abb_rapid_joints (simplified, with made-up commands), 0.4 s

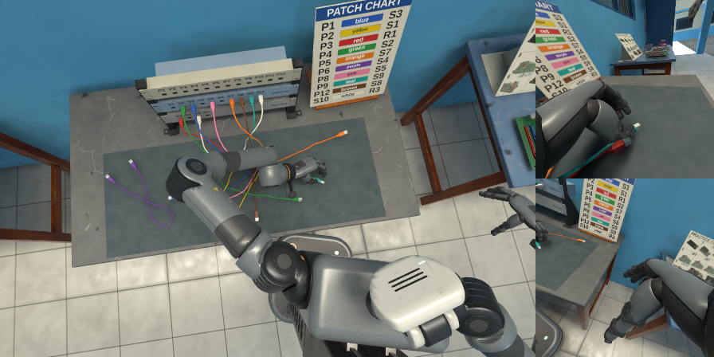R joints -53 50 53 138 97 -70 -3, 310 -419 224, -7 29 -95, 98 18 -2, 96, tips 17 -13 122, 29 106 123, 6 107 125, -18 107 121. L joints 71 71 -113 108 -132 -17 -123, 405 86 45, -14 -53 -84, -77 59 -25, 20, tips 17 -29 124, 25 -65 125, 6 -65 125, -13 -40 67. Torso joints 677. Base. Camera 129 238 1196, 21 3 -98, 11 -99 0
T_ROB_R: MoveAbsJ [-52.6,50.4,52.9,138.3,97.1,-69.6,-3.4], v10, fine, tool0;
T_ROB_R: g_MoveTo 96.0;
T_ROB_R: Set_thumb [16.9,-12.8,121.9];
T_ROB_R: Set_index [29.1,106.1,123.5];
T_ROB_R: Set_middle [5.6,107.1,124.6];
T_ROB_R: Set_ring [-18.0,106.9,121.0];
T_ROB_L: MoveAbsJ [71.1,70.9,-113.1,107.5,-131.7,-16.8,-123.4], v10, fine, tool0;
T_ROB_L: g_MoveTo 19.6;
T_ROB_L: Set_thumb [16.7,-28.9,123.6];
T_ROB_L: Set_index [25.1,-64.9,124.9];
T_ROB_L: Set_middle [5.6,-65.0,124.6];
T_ROB_L: Set_ring [-13.1,-40.2,66.8];
Set_torso [677.2];
Set_base [0.0,0.0,0.0];

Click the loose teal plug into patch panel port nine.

T_ROB_R: Set_thumb [16.8,-12.7,121.9];
T_ROB_R: Set_index [29.1,105.9,123.5];
T_ROB_R: Set_middle [5.6,107.0,124.6];
T_ROB_R: Set_ring [-18.0,106.8,121.1];
T_ROB_L: MoveAbsJ [62.7,69.6,-106.0,106.7,-127.8,-11.6,-131.9], v100, fine, tool0;
T_ROB_L: g_MoveTo 19.9;
T_ROB_L: Set_thumb [16.7,-29.1,123.4];
T_ROB_L: Set_index [25.3,-65.5,124.9];
T_ROB_L: Set_middle [5.6,-64.9,125.0];
T_ROB_L: Set_ring [-13.2,-40.4,66.1];
